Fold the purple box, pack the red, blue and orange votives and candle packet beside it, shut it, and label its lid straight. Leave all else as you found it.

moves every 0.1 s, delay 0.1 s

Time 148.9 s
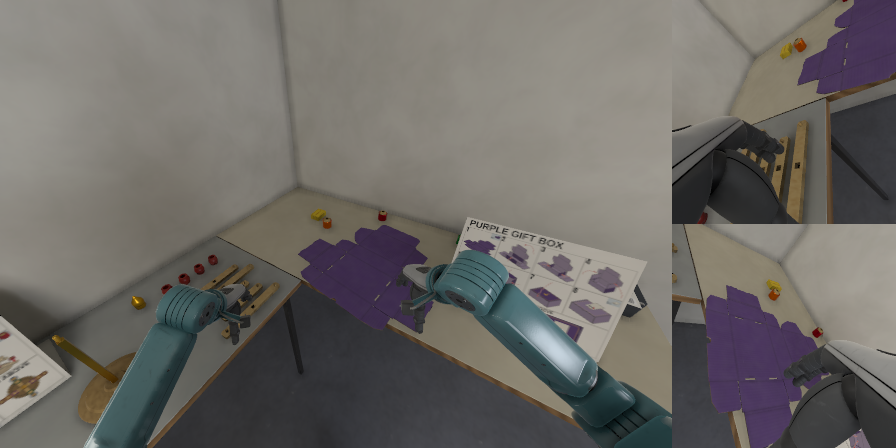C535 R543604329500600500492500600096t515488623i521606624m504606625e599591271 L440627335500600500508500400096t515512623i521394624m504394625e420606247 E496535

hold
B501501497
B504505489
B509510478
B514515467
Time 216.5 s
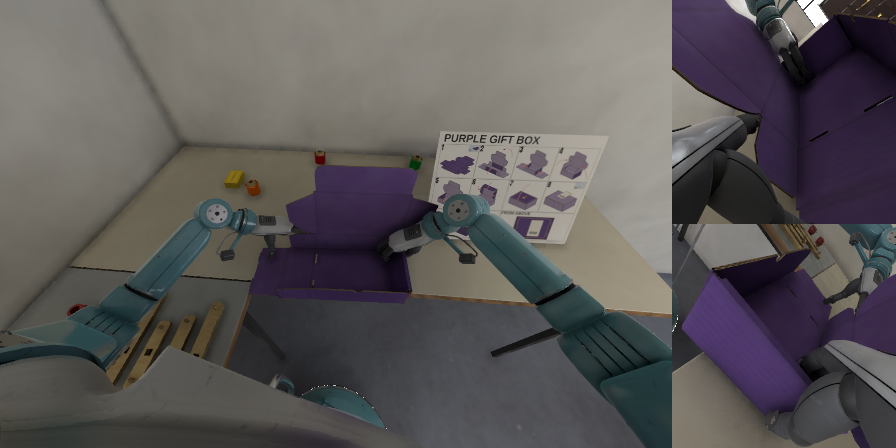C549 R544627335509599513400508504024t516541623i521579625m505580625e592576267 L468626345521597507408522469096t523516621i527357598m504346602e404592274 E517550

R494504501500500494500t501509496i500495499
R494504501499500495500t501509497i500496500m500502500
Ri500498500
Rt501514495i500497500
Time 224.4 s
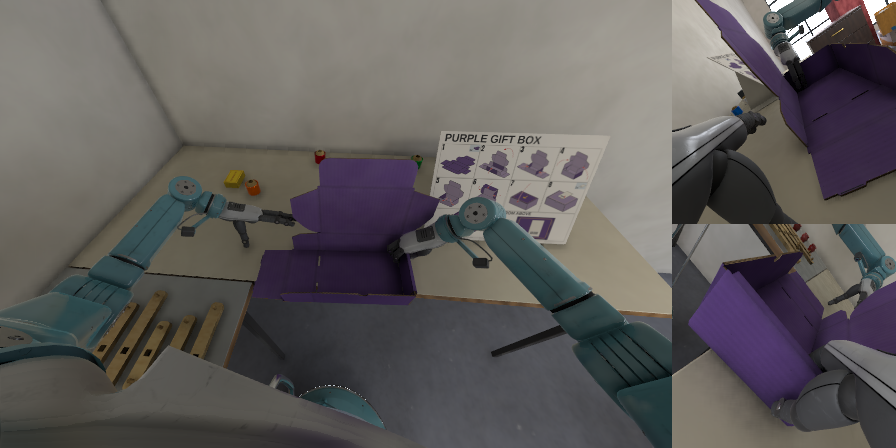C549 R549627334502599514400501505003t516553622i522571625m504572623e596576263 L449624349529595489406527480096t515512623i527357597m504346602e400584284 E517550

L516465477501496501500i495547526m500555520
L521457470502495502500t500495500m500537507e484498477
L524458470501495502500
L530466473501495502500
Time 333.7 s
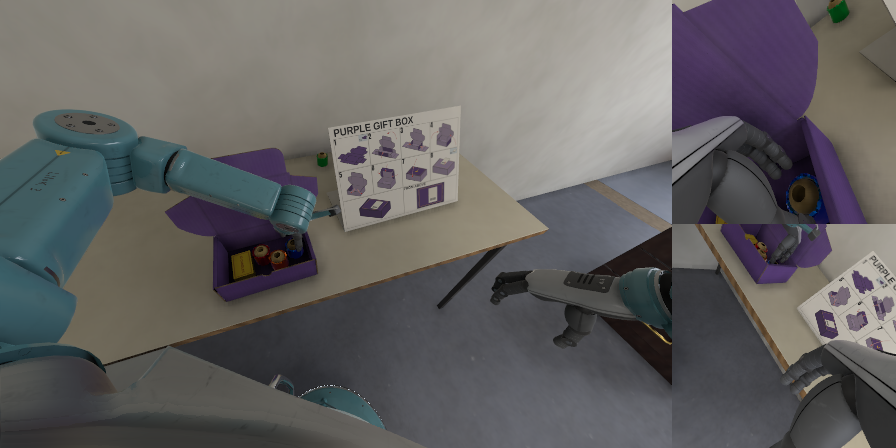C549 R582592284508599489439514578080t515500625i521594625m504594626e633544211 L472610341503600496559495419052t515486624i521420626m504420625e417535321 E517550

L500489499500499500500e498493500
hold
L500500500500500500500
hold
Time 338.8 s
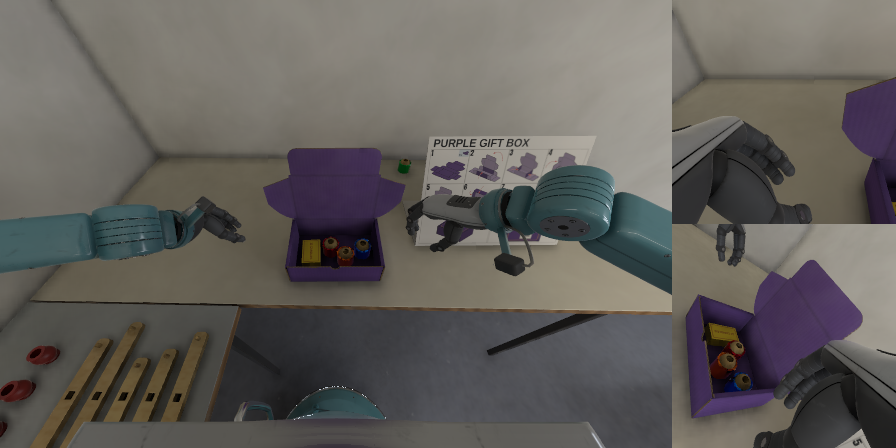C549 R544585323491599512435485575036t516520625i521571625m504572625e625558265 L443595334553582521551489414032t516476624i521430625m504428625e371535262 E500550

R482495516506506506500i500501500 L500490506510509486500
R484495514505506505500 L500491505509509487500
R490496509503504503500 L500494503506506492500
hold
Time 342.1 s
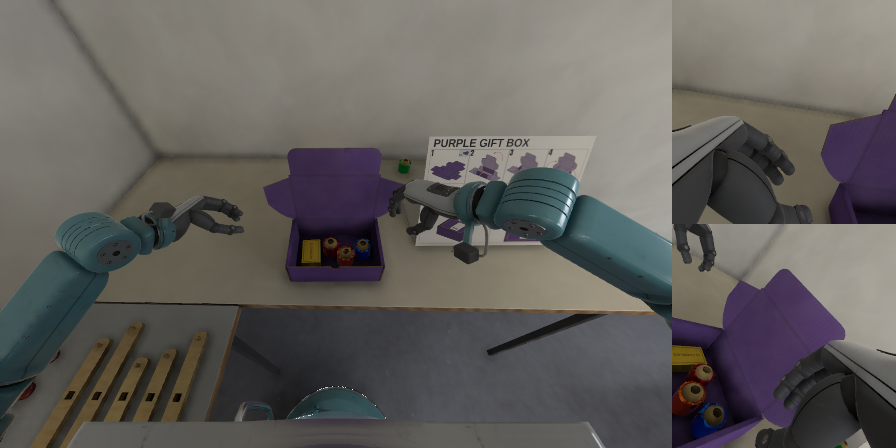C549 R536582330485597521444474579034t515522625i521571625m504571626e620563269 L444590336571567523537493407034t515478624i521429625m504428625e392589241 E500550

hold
hold
Re497507499
R499500500e490520497
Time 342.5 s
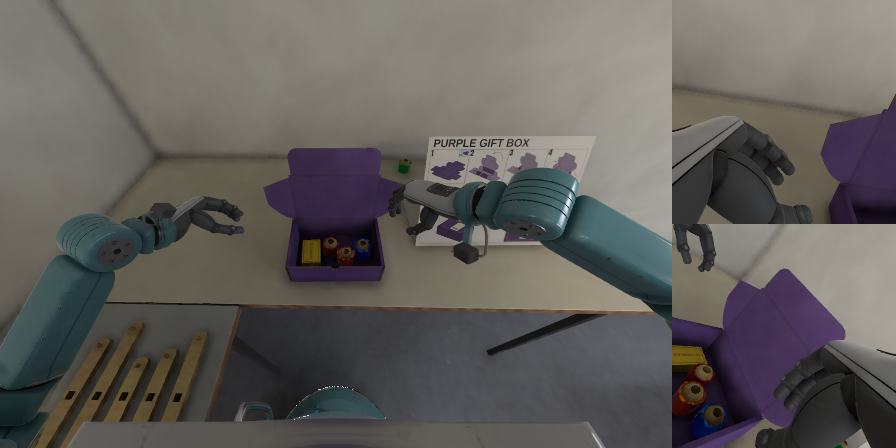C549 R536583330485597521444474579034t515522625i521571625m504571626e620563269 L444591336570567523537493407034t515478624i521429625m504428625e393590241 E500550

Re484530496
Re479534495
Re476535495
Re472534495
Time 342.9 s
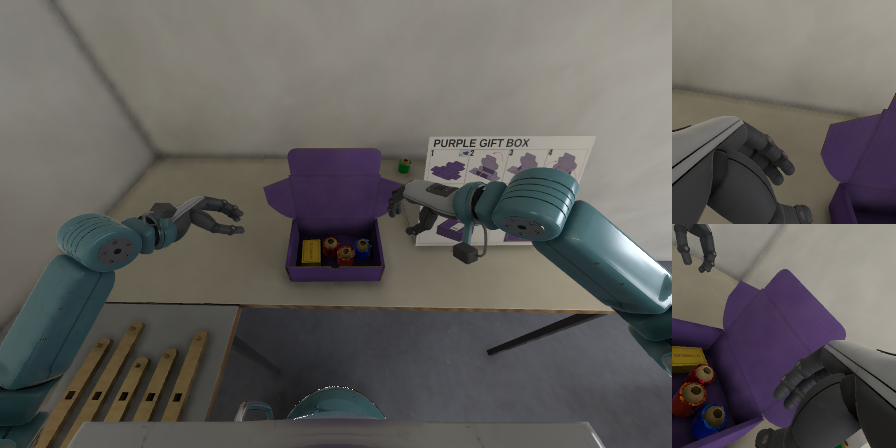C550 R536583330485597521444474579034t515522625i521571625m504571626e611577267 L444591336570567523537493407034t515478624i521429625m504428625e393590241 E500550

Re468533495
Re464532495
R500500501e461530495
Re460526496
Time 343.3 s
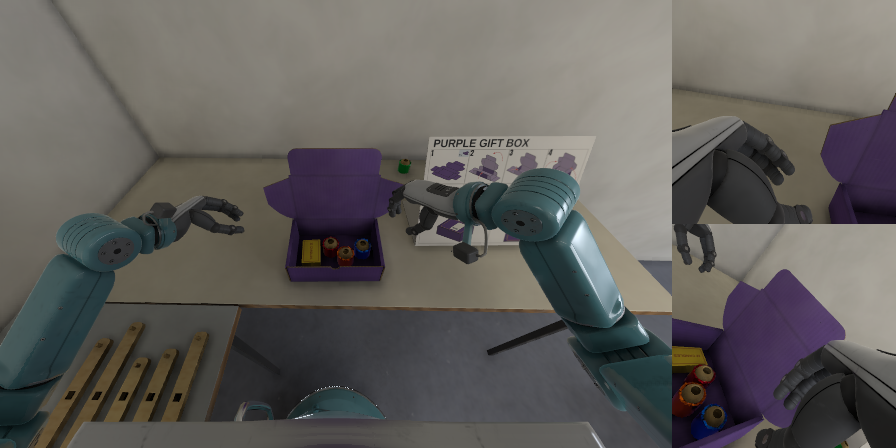C549 R536583330485597521444474579034t515522625i521571625m504571626e596590265 L444591336570567523537494407034t515478624i521429625m504428625e393590241 E500550

R500500500e472516498
Re489507499
hold
R500500500
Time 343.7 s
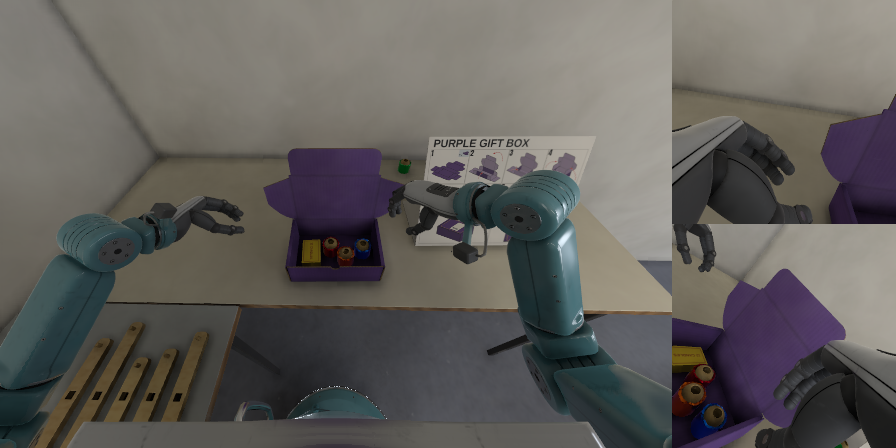C550 R536583330485597521444474579034t515522625i521571625m504571626e589594264 L444591336570567523537493407034t515478624i521429625m504428625e393590241 E500550

hold
hold
R488492502502501501500 L501499505501503497500
R470481504504501503500 L503499513502509492500
R456472506506502504500 L503499518502511487500
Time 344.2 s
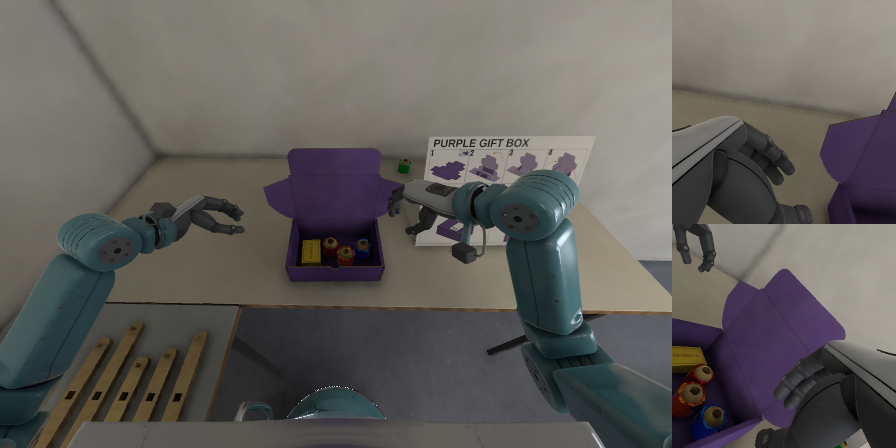C549 R534582331484596522444473579034t515522625i521571625m504571626e588594266 L444590336572566522535493407034t515478624i521429625m504428625e393590242 E500550

R452470507506502504500 L502499519501508485500
R453469506506502504500e469487532 L502499519500504483500
R454470506506502504500e482478534 L502500519499502482500
R455473512505501503500e491469537 L501502519498501481500
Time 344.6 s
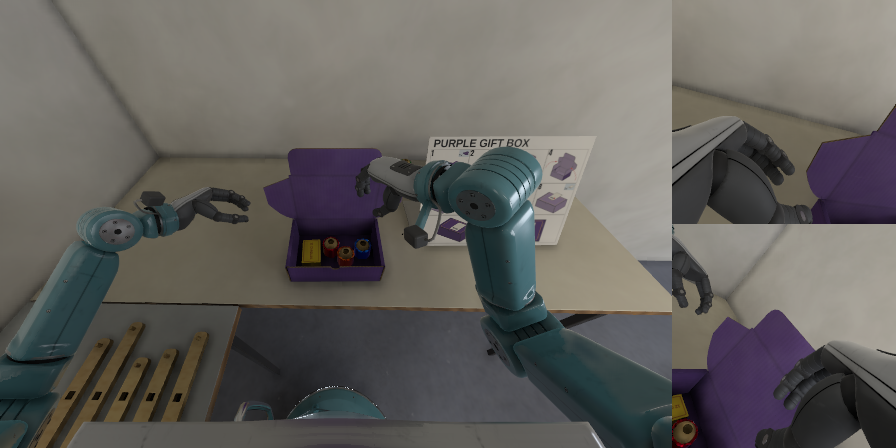C549 R513568334480593531449463578034t515522625i521571625m504571626e573588282 L446589345588546514521488403034t515478624i521429625m504428625e395590248 E500550

R458477522503501502500e494462537 L501502518497501481500
R461481531e495458535 L502502518497500481500
R464483538e494455533 L503502517498500482500
R466486540e493454529 L505502516498501482500
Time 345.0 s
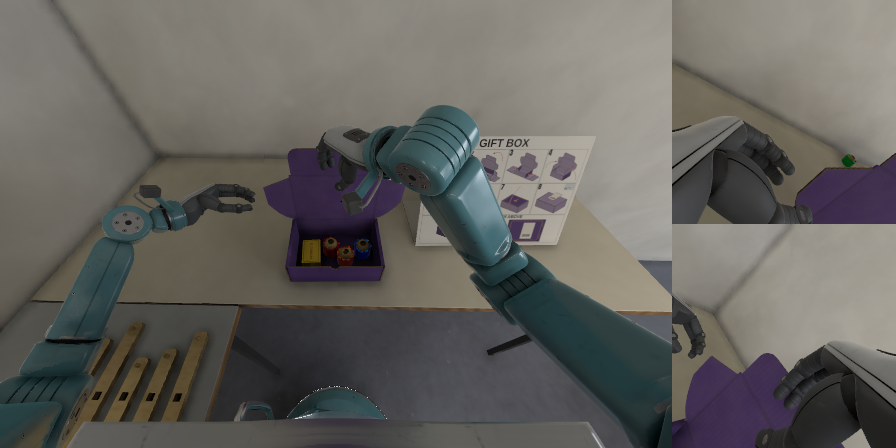C549 R495559344479591535451459577034t515522625i521571625m504571626e570571297 L448589352597521511516479403034t515478624i521429625m504428625e403594254 E500550

R468488539e487460522 L507502515497501482500
R477493529 L517502511495500487500
R489499514499500501500 L531501508493499494500
R498504504499500500500 L541500504491500498500
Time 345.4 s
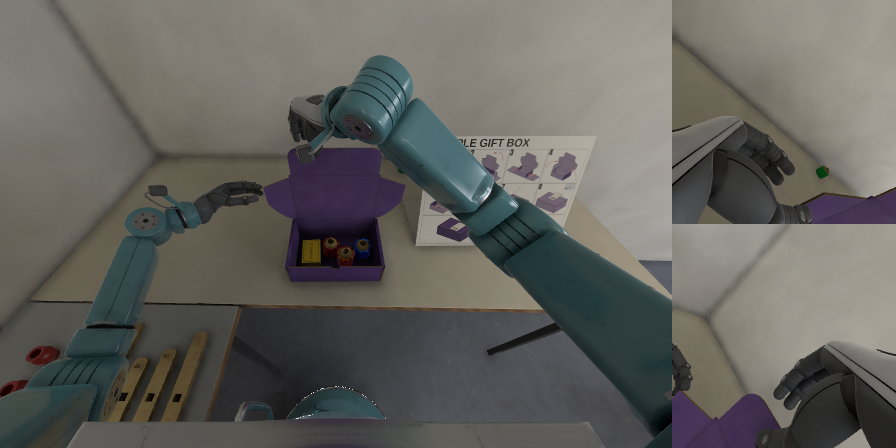C550 R484555357479591534451460577034t515522625i521571625m504571626e565559303 L453589358600500510509471405034t515478624i521429625m504428625e410596258 E500550

R500505501 L546499502490500499500
R500507500 L540500501489500499500
R500507500499500500500 L529500501487499499500
R500507500 L516500500484500499500
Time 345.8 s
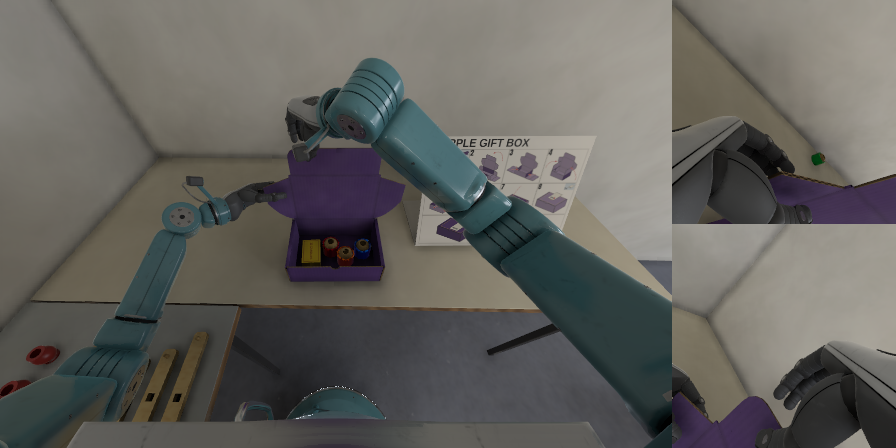C550 R483557357479592534451460577034t515522625i521571625m504571626e565561302 L470589359600500510509457410034t515478624i521429625m504428625e414596262 E500550

R500507500 L507501500481500499500
R500507499499500499500 L501500500480500498500
R500507499 L500501500480500498500
R500507500 L500501501480500498500
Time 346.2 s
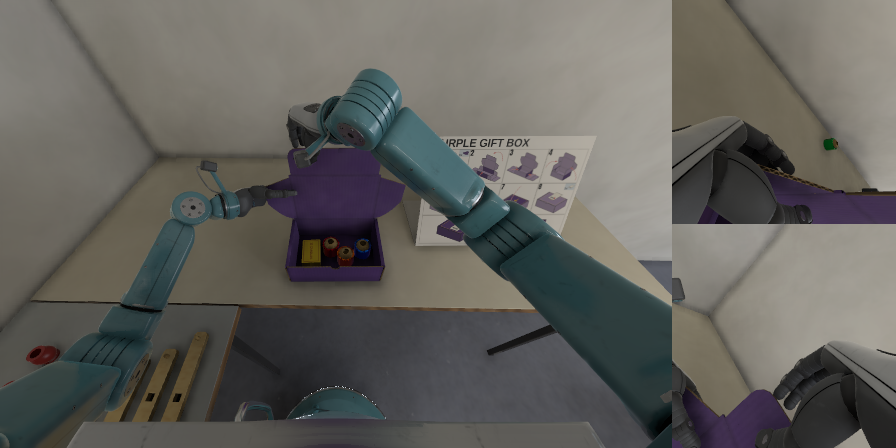C550 R484560357480592532450462578034t515522625i521571625m504571626e565562302 L473589359599500510507434425034t515478624i521429625m504428625e413593267 E500550

R500507500 L500500501480500498500
R500505500 L500500501485500499500
L500500500
hold
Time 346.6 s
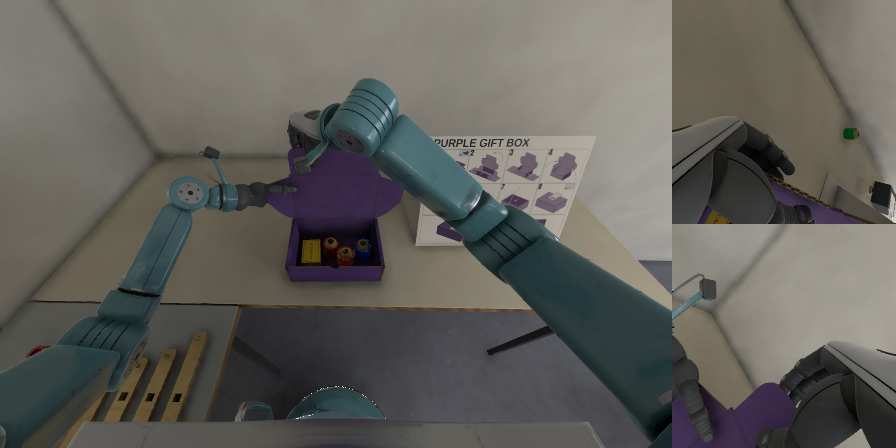C550 R483562357480592532450462578034t515522625i521572625m504571626e565563301 L473589359599500510506418443034t515478624i521429625m504428625e412590271 E500550

R500500500499500500500
hold
Lt499501500
R500500497501500500500
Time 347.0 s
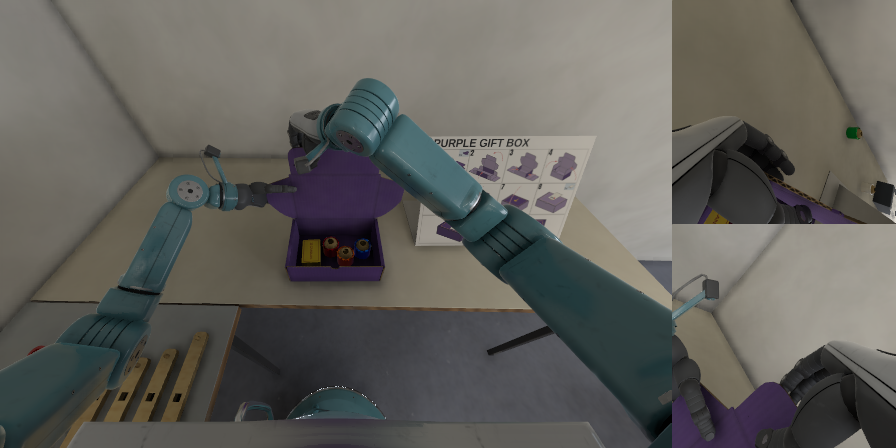C549 R484562357480593531450463578034t515522625i521572625m504571626e565563301 L473589359599500510506418443034t515478624i521429625m504428625e412590271 E500550

R501502488504500502500
R501506478507500504500
R501509473510500506500
R500512473512499508500
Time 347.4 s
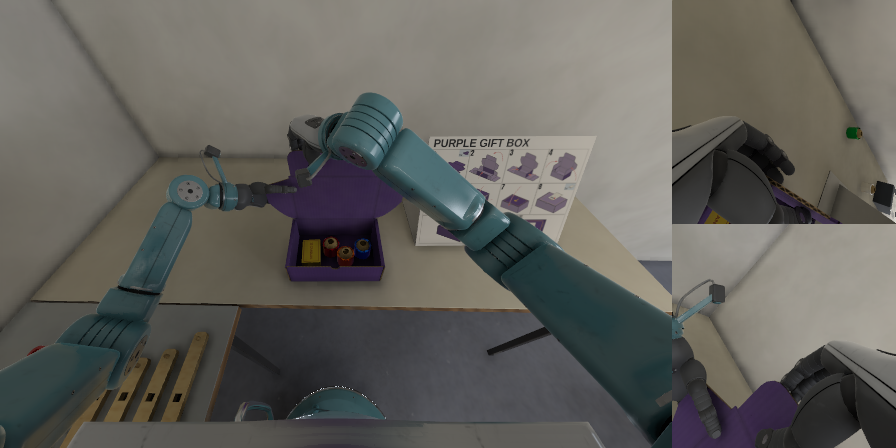C549 R484563351476589538452455575035t515522625i521573626m504571626e569570298 L473589359599500510506418443036t513479624i521429625m504428625e412590271 E500550

R500516475513499508500i501497500 Lt503498500
R500520478513500508500
R499525481512500508500i501493500 Lt506494500i500502500
R499529486511499507500i501491499e513529468 Lt506490499i500504499m500502500
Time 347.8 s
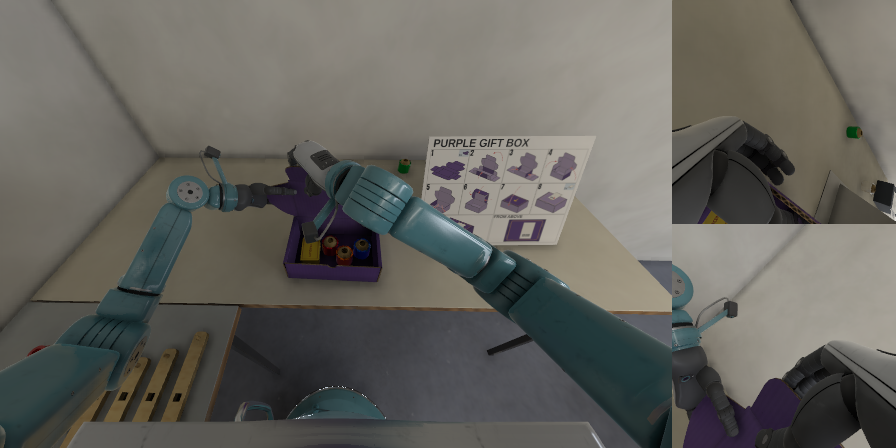C549 R484568343466577554459436565037t515522625i521577626m504571626e574583286 L473589359600500510506419442037t510481624i521429625m504428625e412590271 E500550

R499532493510499507500i500490499e511525468 Lt506487498i500506498m500503499
R500532499510500506500i500490498e507524468 Lt505490498i500504499
R500531506510500506500i499490498e502522469 Lt503494499m500502500
R500530512510500506500m501498499e496520471 L498500502t503498500i500499501
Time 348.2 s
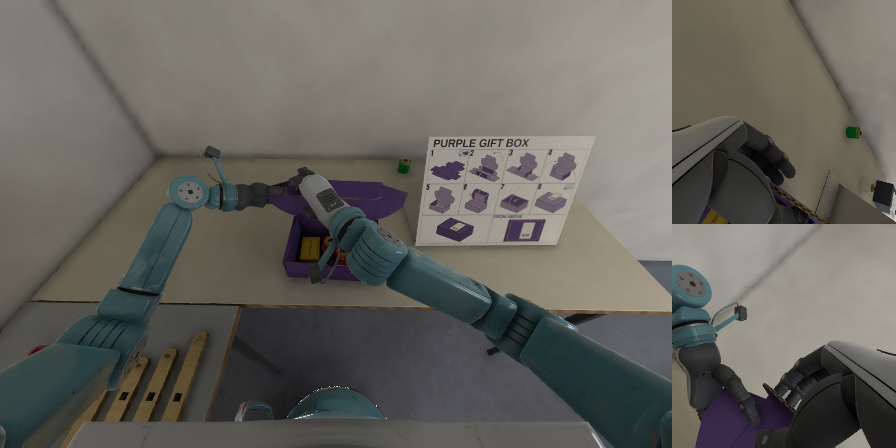C549 R483577340459565564466424555036t515522625i522573626m504573626e577591277 L473589359599500510506419442029t513475624i521434624m504429625e412590271 E500550

R499529517509500506500 L493501501t502500501i500498501
R498526520509500506500i500504501m501496499 L489501500m500502500
R498521524509500506500i500506501m500495499 L490501499t501501500i500498500
R499521521508500505500m500494499
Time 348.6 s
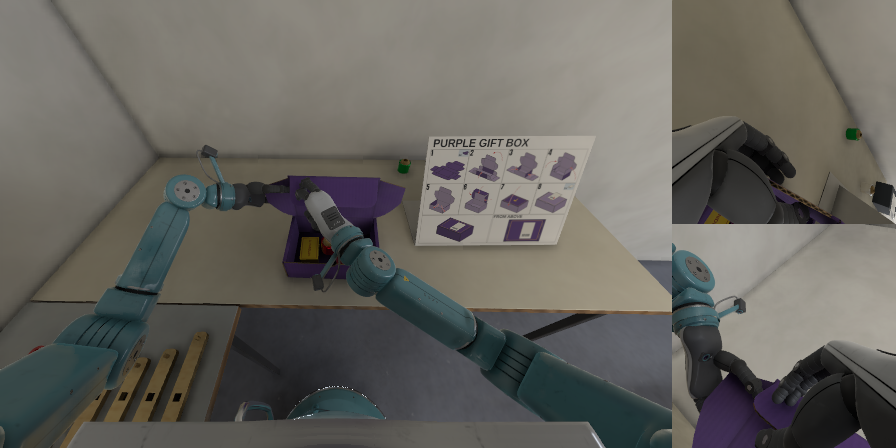C549 R482587347452547574474412540034t515522625i521567625m505575625e570601261 L470589360599500510506419442029t515474624i521432625m504428626e411590270 E500550

R501519500m499494500 L499501499499501500500t500505500i500496500m500501499
R502515479m499493500 Lt498508502i500497501
R502505470 Lt498509502
R501502471 Lm499501499
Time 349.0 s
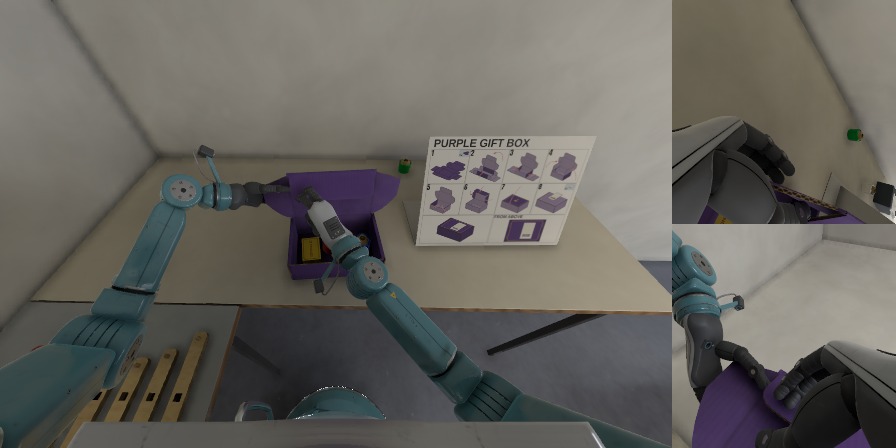C549 R483591345450541576477409535034t515522625i521571625m504570625e563605250 L470589359600500510505418443033t516476624i521429625m505428626e411590271 E500550

R499501482m500499500
Rm500502500
Rm500503500 Lm500502500
Rm500503500 Lt500499500
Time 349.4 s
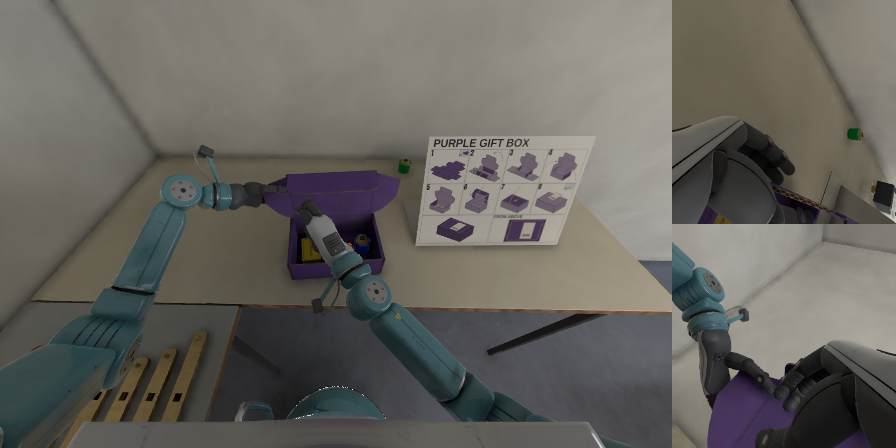C550 R483592337451542576477409535033t515522625i521571625m504568625e565606245 L470589359600500510505418443038t515481625i521428626m504428625e411590270 E500550

R500500500 Lt500498499
Rm500501500
Lt500498499
R501500500
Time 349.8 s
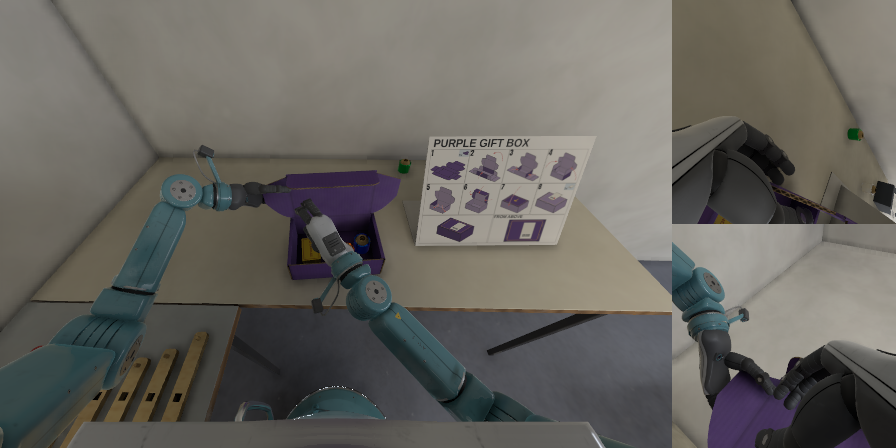C550 R483592337451542576477409535034t515522625i521571625m504571625e565606245 L470589359600500510506418443036t515479624i521428626m504429625e411590270 E500550

R511496499495503504500 L501499500503500502500t500499500
R524492497490506508500 L501498500507499505500t500499500
R532489495487508510500 L500498500510499506500
R533489494486508511500 L500498500510499506500m500499500
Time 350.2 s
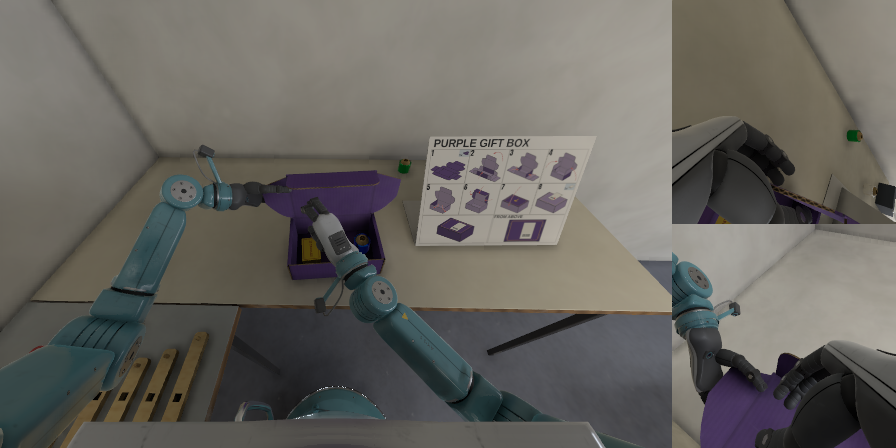C550 R489590337452545575486412545034t515522625i521571625m504571625e571606244 L470589359599504511510422438034t515478624i521428626m504430625e410590269 E500550

R533490495486509511500 L499499500510499506500
R533490496486509511500 L500499500510499506500
R533489496486508511500e515497496 L500499500510499506500
R533489496486508511500e515497498 L500498500510499506500
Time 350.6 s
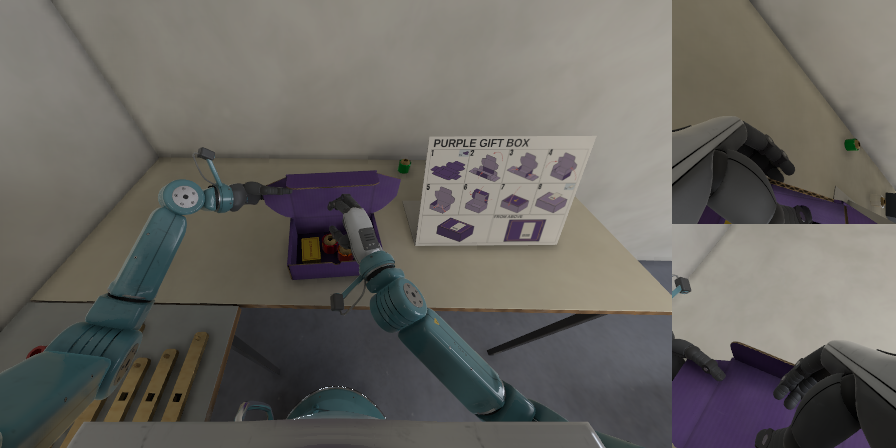C549 R501586335453552571504421561034t515522625i521571625m504571625e577605242 L470589359599510513516432428034t515478624i521428626m504429625e409591268 E500550

R533489498486508512500e514496499 L499499500510499506500
R533488500486506512500e515495502 L499499500510499506500
R536486506487502512500e526490509 L500498500510499506500
R538485512488497514500e538483515 L501499500510499506500
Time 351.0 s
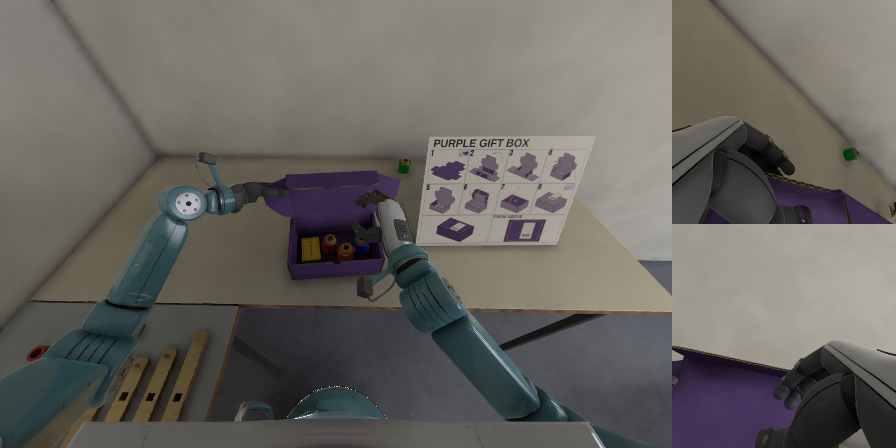C549 R517581334449558563524439576034t515522625i521571625m504571625e587602243 L470588359597517516523447419034t515478624i521428626m504428625e409592265 E500550

R538484516489495515500e546476517 L500499500510499506500
R537483517489494515500 L500499499510499506500
R534484519488494515500 L499498499510499507500
R529485522488494515500 L497499499509500508500
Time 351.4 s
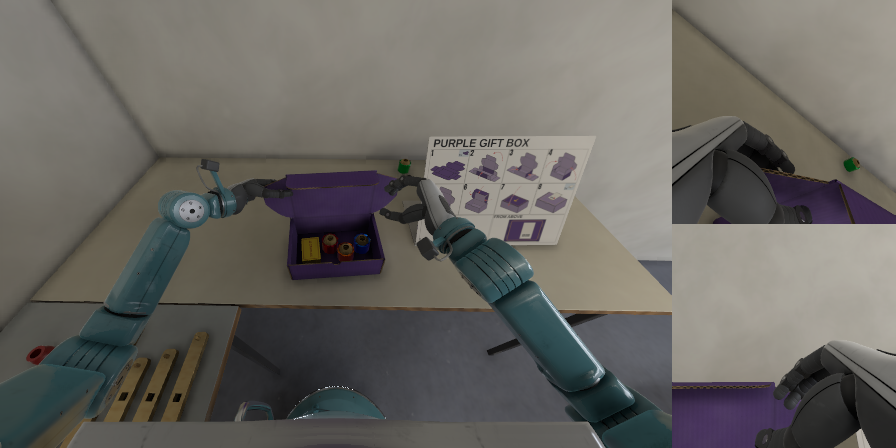C549 R532574340433555549529459586034t515522625i521571625m504571625e605591250 L469588359595524521529462412034t515478624i521428626m504428625e408593262 E500550

R519488529487495514500 L496499500508500508500
R509490535486495512500 L495498499508500508500
R503492539485494511500 L495498499508501508500
R500494539485494511500 L494498499508501508500
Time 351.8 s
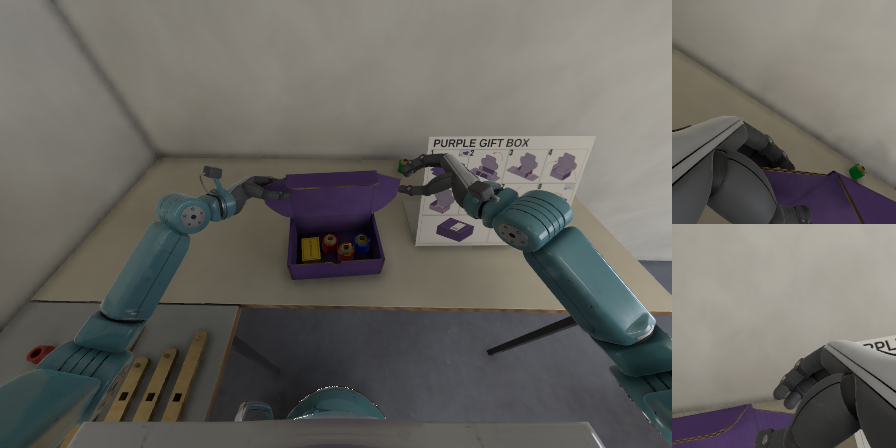C550 R539569352420549533528482594034t515522625i521571625m504571625e611580263 L468588359592532524532476408034t515478624i521428626m504428625e406593261 E500550

R496504531488495509500 L496498499508500508500
R492518521492495506500 L496499499508500508500
R488532512496495503500 L498499498508500509500
R485539506499496501500 L499498499508500508500
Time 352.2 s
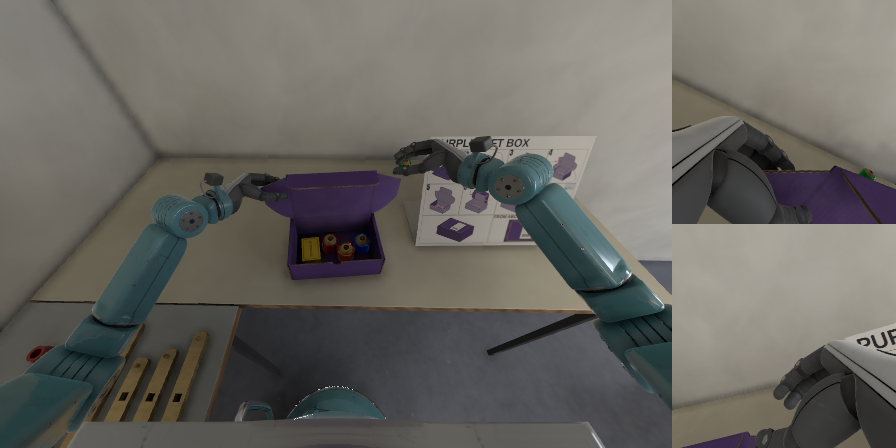C549 R536572363412544519521500598034t515522625i521571625m504571625e607578271 L466587359587540528534491406034t515478624i521428626m504428625e405593259 E500550

R479537501 L508499500506500506500
R472529498501501499500 L517499502503499503500
R477517497502507500500 L516499502502495500500
R489506497503514500500 L508499502503489499500
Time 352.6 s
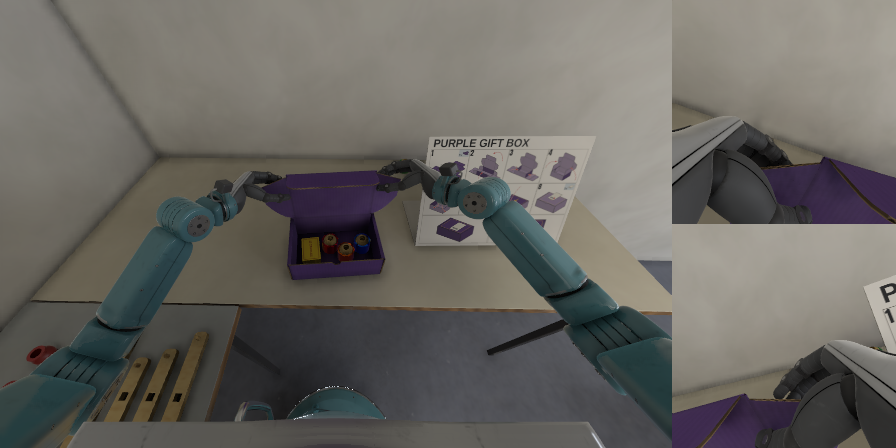C550 R527586364412544518520499598034t515522625i521571625m504571625e599586269 L470587359584544532535501406034t515478624i521428626m504428625e410595260 E500550

R498499496503519501500 L502499500504485500500
R500498496503520501500 L500499499503484500500
R501499495502520501500 L500500499502484499500
R501500493501520500500 L500501498501484499500e534512488
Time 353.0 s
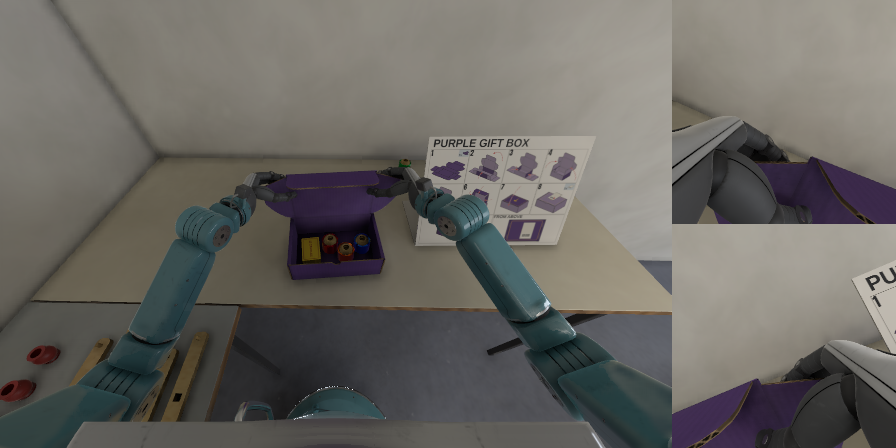C549 R526586363418542539541496591034t515522625i521571625m504571625e589595263 L470586360577542548551504414034t515478624i521428626m504428625e420601256 E500550

R501500492500521500500e459518482 L500500496500484499500e528508490
R500500492500521501500m500501501e466512486 L500500496500483499500e524506492
R498501493500520501500e474507491 L501500495500483499500e525504494
R497501492500520501500e479504496 L502501495500482500500e525503495
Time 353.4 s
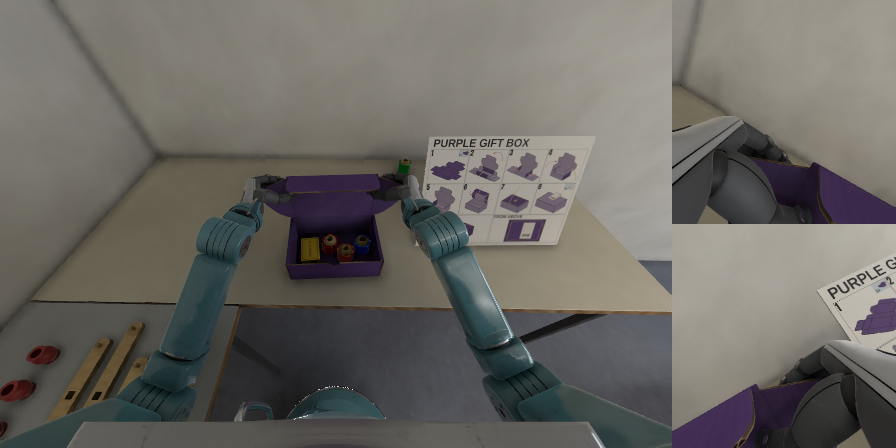C549 R527586361432541561566496575034t515522625i521571625m504571625e573603256 L470586359564540565570503429035t515478624i521428626m504428625e433605251 E500550

R496501492500520500500e481502501 L504501495500482500500e525502497
R493501492500520500500m500499500e481500505 L505501495500482499500e524500499
R488501492500518501500e480498507 L511501493500483499500e524499501
R482500490500515501500t499500499e479498508 L517500491500485499500e522498503
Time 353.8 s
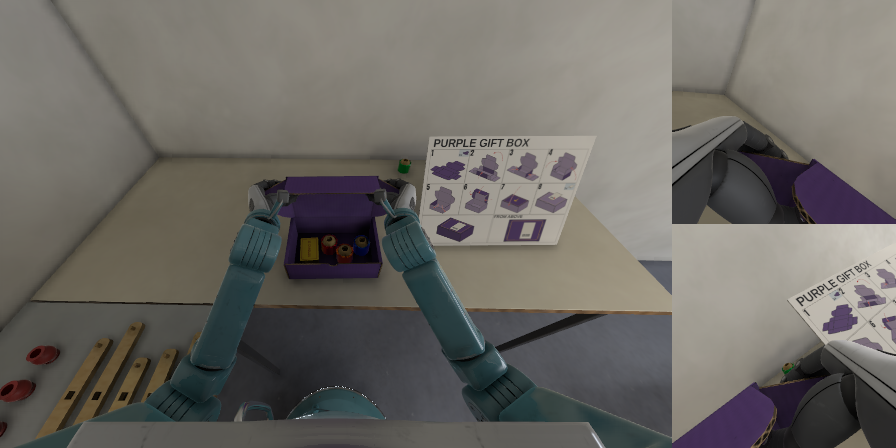C549 R527587358452540578585497553035t515522625i521571625m504573626e565604255 L470586358546540579586503449035t515478624i521428626m504428625e442605250 E500550

R484500492500510500500m500498499e484498506 L515500493500491500500m500502500e516498503
L508501497500496500500e507499502
Rm500497499 Le502500501
L502501501
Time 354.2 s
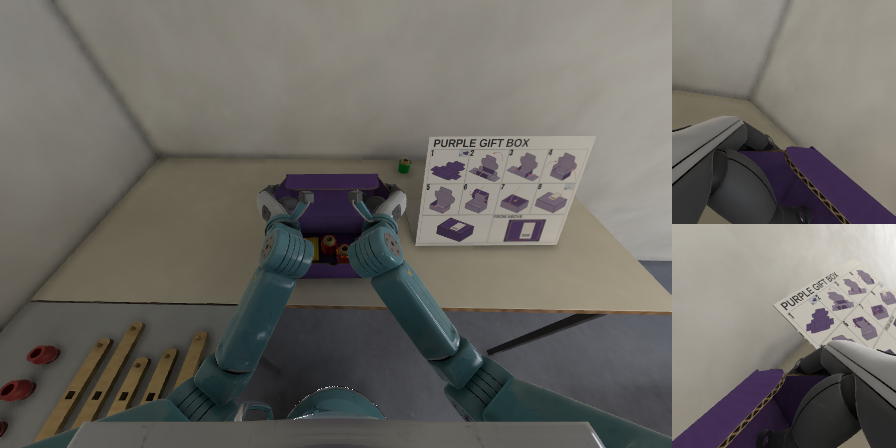C549 R523586356465539585592498539036t515522624i521572625m504573626e559603257 L474586355534539586593502463035t515478624i521428626m504427626e449605250 E500550

Rt500500501 Lm501503499
R500501502499498500500t500494501i500505500m500503499 L499501502499502500500t500505500i500495499m501498499
R506501504498495500500t500489500i500513500m500510499e519497508 L493501504498505500500t500511500i500488499m501491499e480499508
R512500505497493499500t501484500i500518500m500517499e533494513 L488500506497507501500t500516501i500484500m500483500e466497513
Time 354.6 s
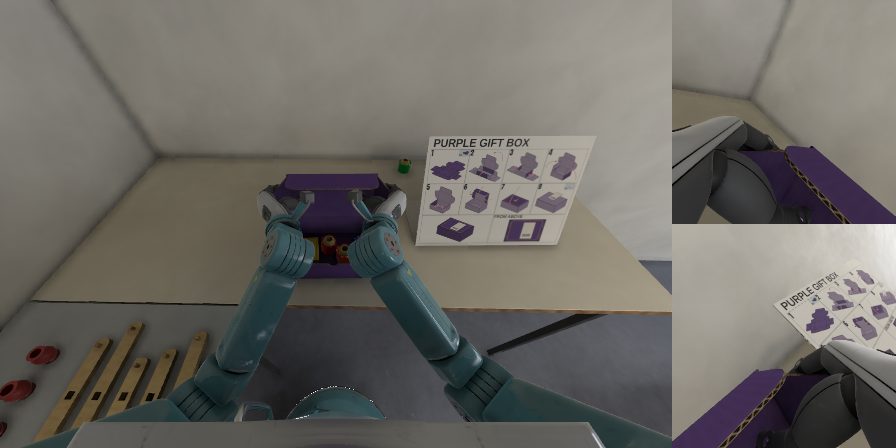C549 R523586356463539584591499541040t515519625i521574625m504574625e562603258 L474586355535540585592501461038t515480624i521426625m505426625e446605251 E500550

R515500505497492499500t501483500i500517500m501522499e536492512 L485500505497507501500t500518500i500483500m500478499e460495514
R515499503497494500500i500510500m501519499e528494506 L485499502497506500500m500479499e464495511
R513499499498497500500t500493500m500507500 L487499498498503500500m499493500e473496506
R510500495499500500500m500498501 L489499495499500500500m499501501e483497502
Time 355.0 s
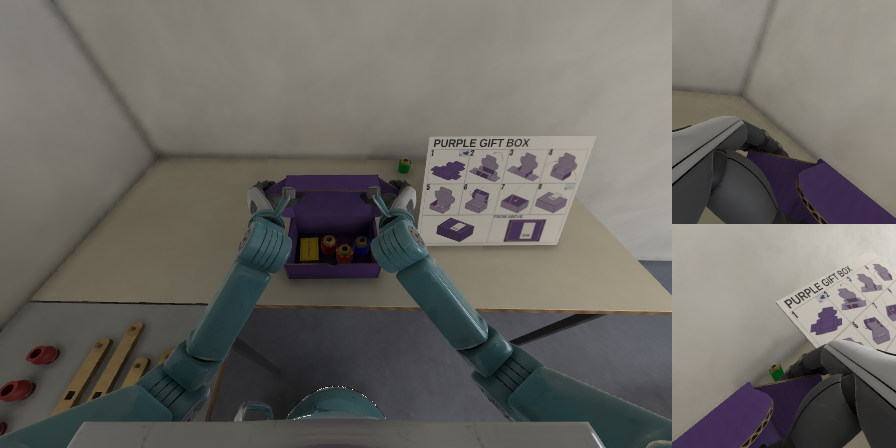C549 R528586357456543579587500549076t515503625i521592626m505596624e572601261 L469586356542543580589500454075t515497624i521409625m505405624e434603255 E500550

R508501492499503500500 L491500492499497500500m500505501e490499498
R507501491500505500500 L493502491500495500500e495500496
R505503491501505500500 L496504492501495501500
R503505493501505500500 L498505493501495500500m500501500
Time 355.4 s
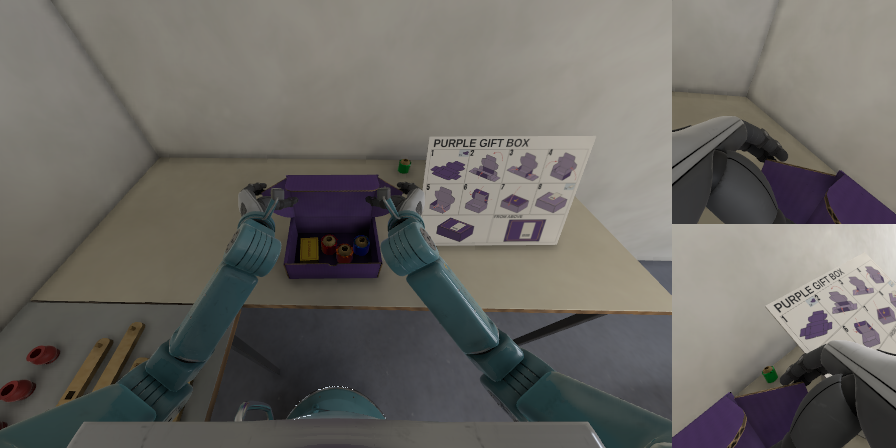C549 R532587354459543580589500545079t515500624i521593626m505594625e574602258 L464587353539543581590500457078t515500624i521407625m504406625e429603254 E500550

R501507495502505500500e499502496 L499506494501495500500e501502495
R499508496502505500500e500501499 L500508496502495500500e498500498
R497507497501505500500e498500502 L503508497502495500500e500500501
R492505496501504500500e496499504 L508505496501496500500e503500503
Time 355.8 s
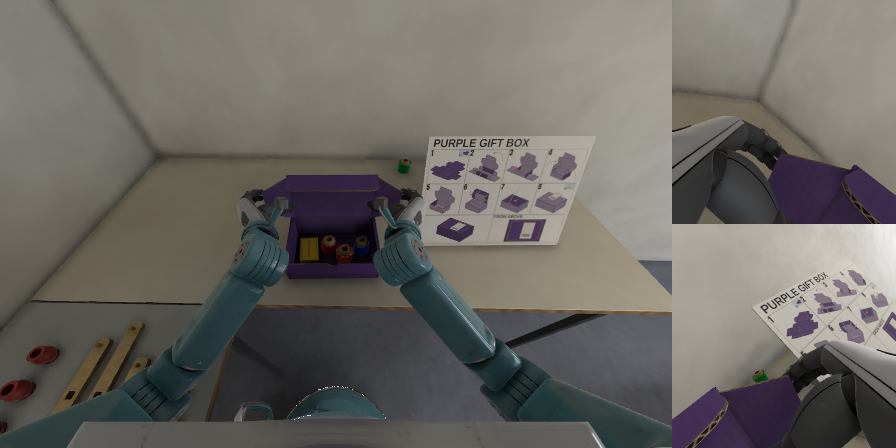C549 R533589352465541584592499539079t515500625i521593626m505594625e573602257 L464589351532541585593501464078t515500624i521407625m504406625e429604253 E500550

R487503492501503500500e495499504 L514502492e505500504
R483501487e491501501 L518501488500499500500e508501500
R481500485e488503497 L519501485e512502496
R481500485500499500500i500498500e489503495 L519500485500501500500e510503494
